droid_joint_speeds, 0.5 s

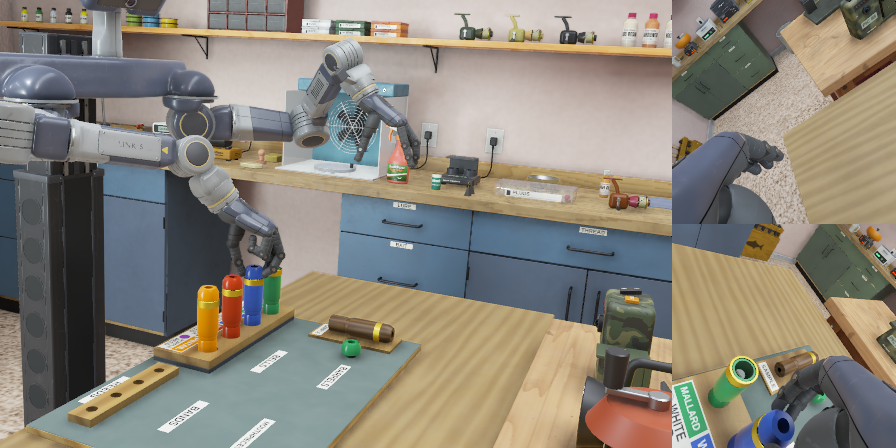R joints 48 96 -97 108 78 -46 27, 479 -87 137, 0 2 -100, 76 65 2, 26, tips 14 26 124, 23 67 125, 6 66 125, -10 42 56, -22 42 51. L joints 48 92 -55 88 63 -98 40, 559 275 315, -1 0 -100, -99 -17 1, 96, tips 15 12 123, 21 -106 124, 4 -106 125, -13 -107 122, -28 -104 102. Torso joints 534. Base. Camera 1200 -1142 511, -46 86 -22, 88 48 6

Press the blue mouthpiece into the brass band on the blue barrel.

[-0.01, -0.03, -0.07, -0.02, -0.05, 0.06, 0.01, 0.89, 0.000, 0.001, 0.000, 0.000, 0.000, 0.000, 0.000, 0.000, 0.000, 0.000, 0.000, 0.000, 0.000, 0.000, 0.000, -0.01, 0.00, -0.01, -0.02, 0.00, 0.01, -0.01, 0.00, 0.000, 0.000, 0.000, 0.000, 0.000, 0.000, 0.000, 0.000, 0.000, 0.000, 0.000, 0.000, 0.000, 0.000, 0.000, -0.001, 0.000, 0.000, 0.000]
